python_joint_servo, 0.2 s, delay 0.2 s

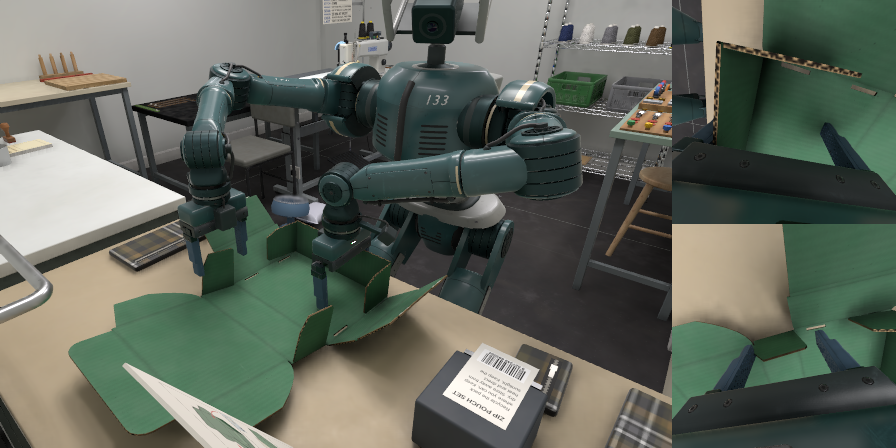R joints 103 23 -110 74 -74 80 -41, 548 -125 69, 1 0 -100, -100 3 -1, 84. L joints 99 24 -107 103 -84 75 -12, 418 60 16, -2 0 -100, 100 2 -2, 108. Torso joints 265. Base. Camera 929 487 501, -67 -58 -47, -65 76 -1
right.servo_j([1.806, 0.402, -1.911, 1.300, -1.295, 1.392, -0.708])
right.gripper.move(0.084)
left.servo_j([1.722, 0.424, -1.872, 1.796, -1.465, 1.311, -0.212])
left.gripper.move(0.108)
torso.move(0.265)
base.move(0.000, 0.000, 0.000)

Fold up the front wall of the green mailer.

right.servo_j([1.883, 0.460, -1.929, 1.466, -1.255, 1.400, -0.621])
right.gripper.move(0.083)
left.servo_j([1.689, 0.413, -1.877, 1.743, -1.431, 1.316, -0.268])
left.gripper.move(0.110)
torso.move(0.264)
